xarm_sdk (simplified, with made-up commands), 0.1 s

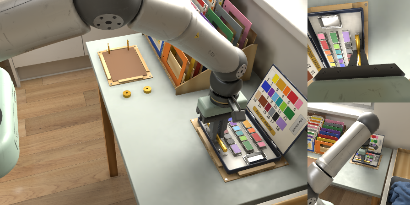R 617 -80 34, 0 0 -100, -100 -1 0, 10. Base. Camera 265 -644 726, 23 71 -67, 95 -30 0
arm.set_servo_cartesian([616.9, -79.6, 34.0, 179.9, 0.2, -89.7])
arm.set_gripper_position(80)
base.move(0.0, 0.0, 0.0)

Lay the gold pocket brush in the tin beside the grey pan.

arm.set_servo_cartesian([617.2, -78.7, 26.0, 179.9, 0.1, -89.7])
arm.set_gripper_position(64)
base.move(-0.2, 0.0, 0.0)
